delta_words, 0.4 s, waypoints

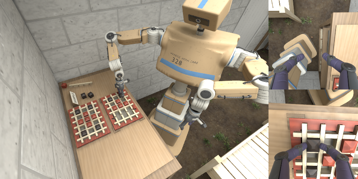R -101 860 751, 0 100 -1, 47 -1 -88, 29, tips 0 -23 145, 0 22 146. L 321 741 403, 0 100 0, -87 0 -50, 45, tips 0 31 146, 0 -31 146. Base. Camera 1718, 1 73 69, 100 -1 0

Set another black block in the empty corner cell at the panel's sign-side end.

R right 0 open 11t500493500i500507500 L right 0 close 1t500500500i500500500 B500500500
